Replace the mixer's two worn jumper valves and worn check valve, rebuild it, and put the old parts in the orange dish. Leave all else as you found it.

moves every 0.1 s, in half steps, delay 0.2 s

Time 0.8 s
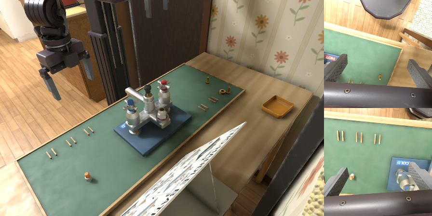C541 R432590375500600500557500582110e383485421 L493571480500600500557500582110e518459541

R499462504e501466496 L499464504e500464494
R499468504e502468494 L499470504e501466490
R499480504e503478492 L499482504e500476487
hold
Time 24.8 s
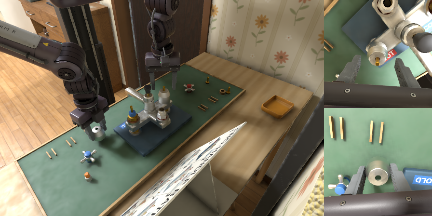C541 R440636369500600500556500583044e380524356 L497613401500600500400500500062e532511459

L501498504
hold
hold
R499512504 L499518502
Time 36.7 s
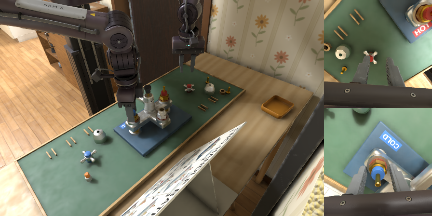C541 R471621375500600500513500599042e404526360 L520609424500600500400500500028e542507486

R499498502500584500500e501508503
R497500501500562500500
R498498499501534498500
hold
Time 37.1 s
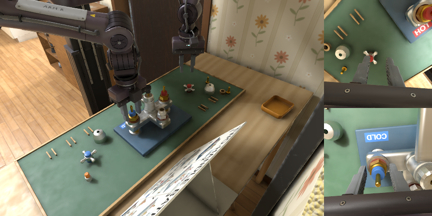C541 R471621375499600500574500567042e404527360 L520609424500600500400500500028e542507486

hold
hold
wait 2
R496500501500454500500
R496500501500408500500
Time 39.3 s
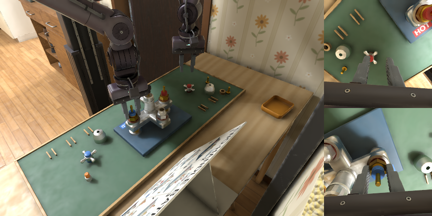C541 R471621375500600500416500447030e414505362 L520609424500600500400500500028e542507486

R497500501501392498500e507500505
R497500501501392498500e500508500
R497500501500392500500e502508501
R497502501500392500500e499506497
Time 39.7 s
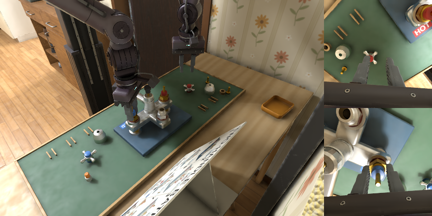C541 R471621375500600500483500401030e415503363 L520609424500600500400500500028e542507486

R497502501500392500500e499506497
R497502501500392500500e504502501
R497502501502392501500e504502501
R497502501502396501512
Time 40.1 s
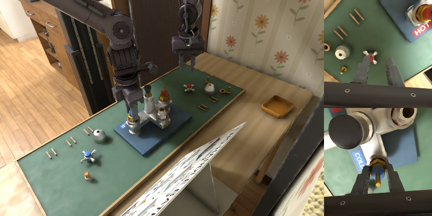C541 R471621375500600500562500421030e415504362 L520609424500600500400500500028e542507486

R497502501500414500500
R497502501500438500500
R497502501502466501500
hold
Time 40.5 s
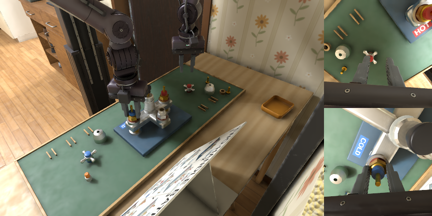C541 R471621375500600500599500485030e416501363 L520609424500600500400500500028e542507486

hold
hold
hold
hold
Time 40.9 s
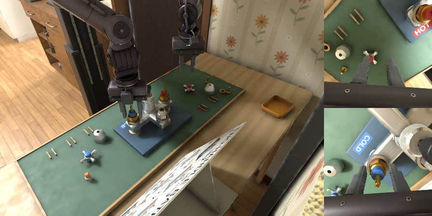C541 R471621375500600501600500500042e417500364 L520609424500600500400500500028e542507486

R497498501498544499500
R497498501498588499500
R496500501500602500500
R496500499500602500500
R497500501500602500500
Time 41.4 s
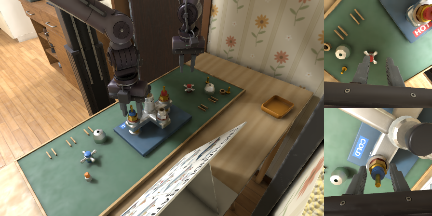C541 R471621375500600500595500468042e415503363 L520609424500600500400500500028e542507486

R497498501500604500500
R497498501500602500500
R497500501498602499500
R497500501498602499500e492526499
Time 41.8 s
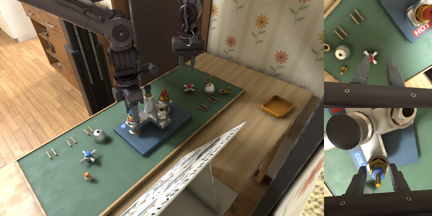C541 R471621375500600500543500410042e411510360 L520609424500600500400500500028e542507486

R497498501500602500500
R497498501500604500500
R497500501500604500500
R497500501500602500500
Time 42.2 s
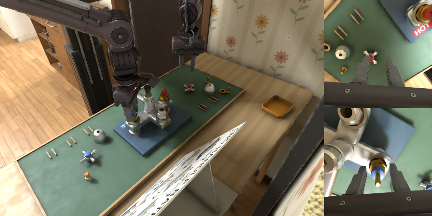C541 R471621375500600500466500406042e408516360 L520609424500600500400500500028e542507486

R497500501500602500500
R497498501498602499500e497520503
R497498501498602499500
R497500501500602500500
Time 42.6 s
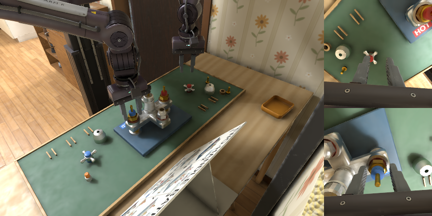C541 R471621375500600501409500459042e405523360 L520609424500600500400500500028e542507486

R498500499500602500500e501508503
R498498499500602500500e506494500
R499498502500602500500e506494500
R497498503500604500500e504502501
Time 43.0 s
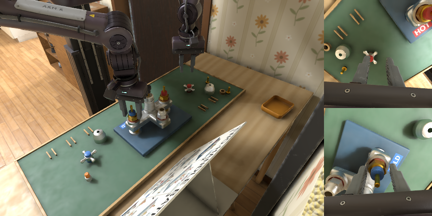C541 R471621375500600500407500536042e404526360 L520609424500600500400500500028e542507486

R497498501500602500500e504500501
R497498501500602500500e506498502
R497498501500602500500e506498502
R497500501500602500500
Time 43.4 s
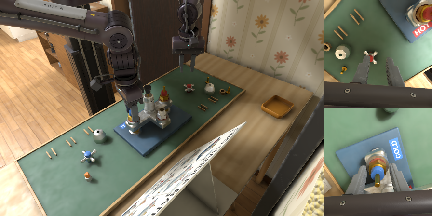C541 R471621375500600500452500587042e404526360 L520609424500600500400500500028e542507486

R498500499500600500460e504502501
R497500501500582500500
R497496501500558500500
R496498501500532500500
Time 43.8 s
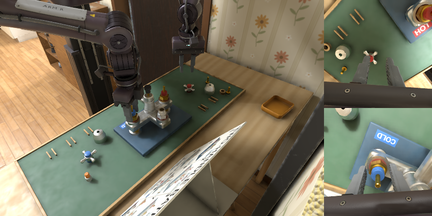C541 R471621375500600500537500593042e404526360 L520609424500600500400500500028e542507486

hold
hold
hold
hold
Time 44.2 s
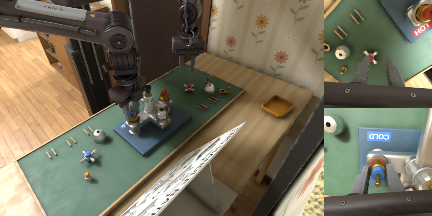C541 R471621375500600500561500579030e403527360 L520609424500600500400500500028e542507486

R497500501500454500500e511484500
R497500501500408500500
R497500501500392500500
R497500501500392500500e517472500
R497500501500392500500
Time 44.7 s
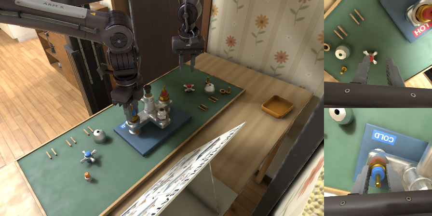C541 R471621375500600500540500592030e405524360 L520609424500600500400500500028e542507486

R497500501500392500500
R497500501500392500500
R497500501500392500500e518472504
R497500501500392500500
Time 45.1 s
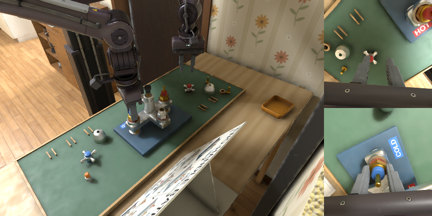C541 R471621375500600500449500586030e407518360 L520609424500600500400500500028e542507486

R497500503500392500500
R497500503500392500500e519472507
R497500503500392500500
R497500503500392500500
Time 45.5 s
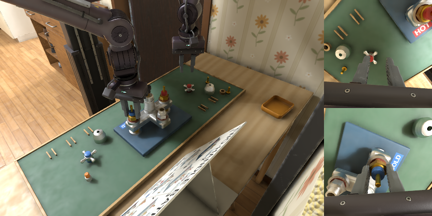C541 R471621375500600500402500521030e410512360 L520609424500600500400500500028e542507486

R497500503500392500500e523472512
R495500502500392500500e518484510
R495500502500392500500e509496505
R495500502500392500500e507504505 L497498501
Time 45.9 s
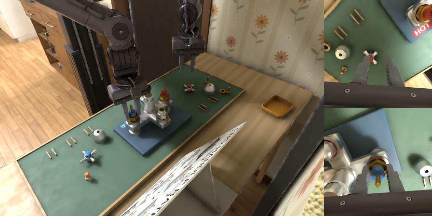C541 R471621375500600500419500441030e414505362 L520609424500600500400500500028e542507486

R495500502500392500500e507506505
R495500502500392500500e505508504
R496502501499392502500e506504502
R496502501500392500500e504504501
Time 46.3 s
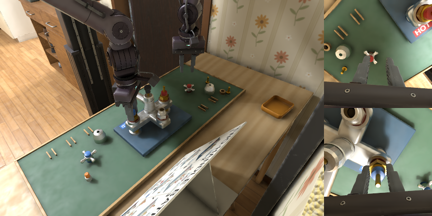C541 R471621375500600500479500402030e414504362 L520609424500600500400500500028e542507486

R496502501500392500500e504504501
R496502501500392500500e502508501
R496502501500396500512e502504501
R496502501500414500500
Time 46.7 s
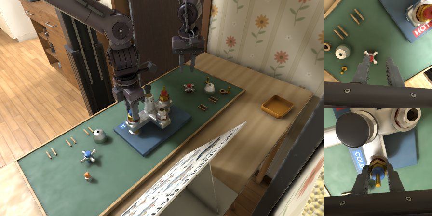C541 R471621375500600500567500426030e415503362 L520609424500600500400500500028e542507486

R496502501500438500500
R496502501500466500500
hold
hold
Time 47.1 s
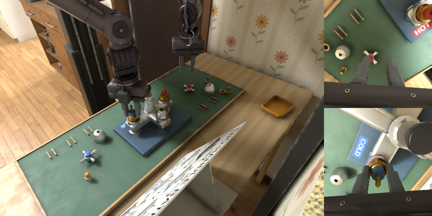C541 R471621375500600500597500477030e416502363 L520609424500600500400500500028e542507486

hold
hold
hold
hold
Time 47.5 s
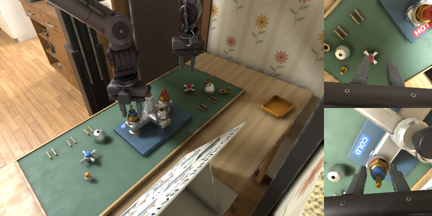C541 R471621375500600500599500486042e416502363 L520609424500600500400500500028e542507486

R498498499500544500500
R498498499500588500500
R498500499498602499500
R497500501500602500500
R497498501500602500500
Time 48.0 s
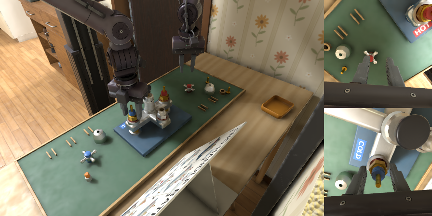C541 R471621375500600500589500455042e414505362 L520609424500600500400500500028e542507486

R497498501500604500500
R497500501500602500500
R497500501500602500500
R498498499498602499500
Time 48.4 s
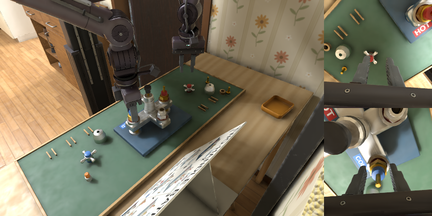C541 R471621375500600500539500408042e410512360 L520609424500600500400500500028e542507486

R498498499498604499500
R497500501500602500500e495522502
R497500501500602500500
R497498501500602500500
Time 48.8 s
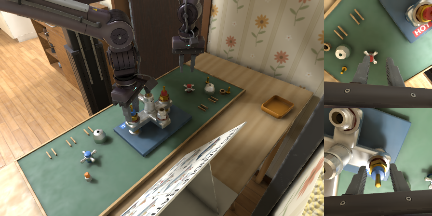C541 R471621375500600500452500412042e407519359 L520609424500600500400500500028e542507486

R497500501500602500500
R497498501500604500500
R497498501500604500500e497518503
R497500501500602500500e506502502
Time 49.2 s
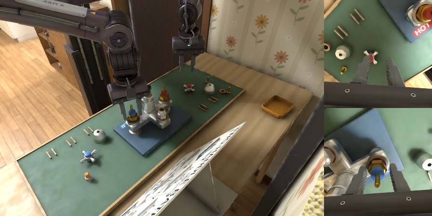C541 R471621375500600500404500472042e404524360 L520609424500600500400500500028e542507486

R497498501500602500500e506500502
R499498502500602500500e506498502
R497500501500600500460
R497498501500582500500e508496501
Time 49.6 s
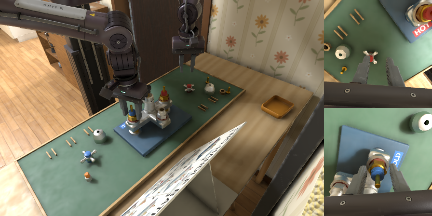C541 R471621375500600500413500549042e404526360 L520609424500600500400500500028e542507486

R496498501500558500500
R498498499500530500500
R497500501500510500500
hold
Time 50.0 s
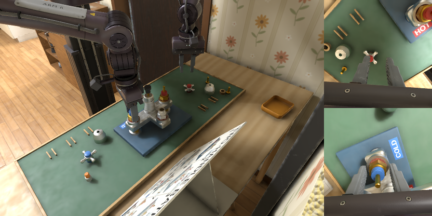C541 R471621375500600500458500591042e404525360 L520609424500600500400500500028e542507486

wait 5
R499498504
hold
hold
R499496504500484500500
R499494504500464500500
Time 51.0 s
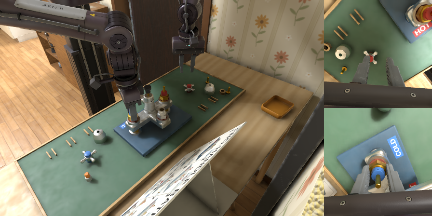C541 R471621375500600500462500593030e404526360 L520609424500600500400500500028e542507486

R499494504500436500500e509480499
R499494504500410500500
R499494504500398500500
R499494504500396500500e516472502
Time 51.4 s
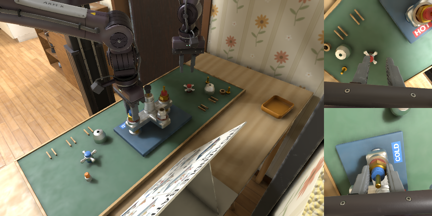C541 R471621375500600500438500579030e405524360 L520609424500600500400500500028e542507486

R499494504500394500500
R499494504500396500500
R498494506500396500500e520466503
R496494505500396500500
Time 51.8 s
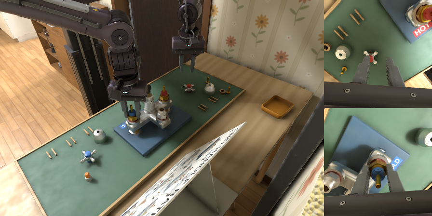C541 R471621375500600500400500502030e407518360 L520609424500600500400500500028e542506486

R496494505500396500500
R496494505500396500500
R496494505500396500500
R496494505502396501500
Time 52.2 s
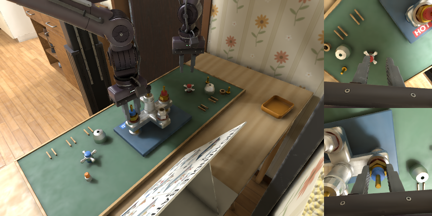C541 R471621375500600500422500437030e410511360 L520609424500600500400500500028e542507487

R497494503502394501500e525464513
R497494503500394500500e519476511
R495494502500396500500e509490505
R495494502500400500500e500502500
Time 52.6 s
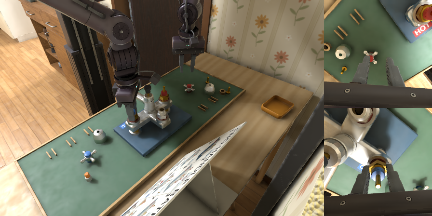C541 R471621375500600500501500400030e414505362 L520609424500600500400500500028e542507486

R495494502500416500500
R496496501500440500500e507500505
R497498501501468503500
hold
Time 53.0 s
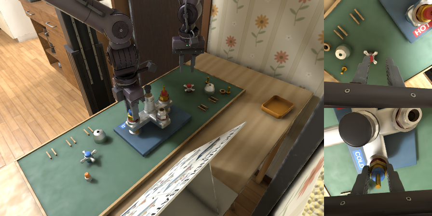C541 R471621375500600500564500423030e415503362 L520609424500600500400500500028e542507486

hold
hold
hold
hold
R496498501
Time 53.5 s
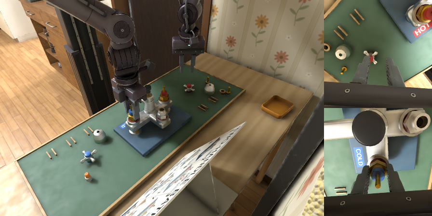C541 R471621375499600500571501429030e415503363 L520609424500600500400500500028e542507486

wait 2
R496474501 L495492477500502500500
R491450495 L492484451500504500500
R470450470499504497500 L485482427500504500500
R444464449501510498500 L480486412500504500500
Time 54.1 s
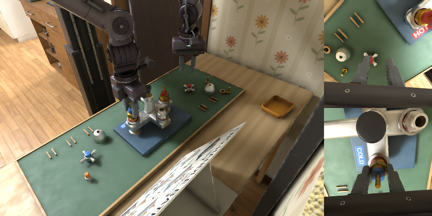C541 R471619375499600500571501429030e414502362 L520609422500600500400500501028e542507484

R430478433502512501500e421502470 L472490403501504498500
R426486427500512500500 L465492401499506497500
R422492426500514500500e417508482 L454496408498506499500
R423492429500514500500e420514487 L442498418500506500500e441508414
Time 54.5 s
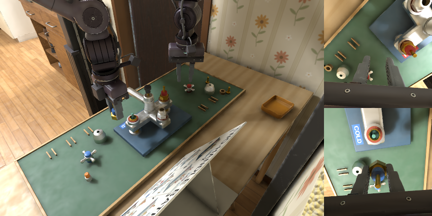C541 R459610363500600500565500424030e401497357 L515606400500600500400500505028e536506467

R425494429499514502500e427516491 L427498430500506500500
R429496431499514502500e434516496 L414500442498506499500
R435500439500516500500e445514500 L406508461498506499500
R443498444498516499500e457508502 L406512473498506499500
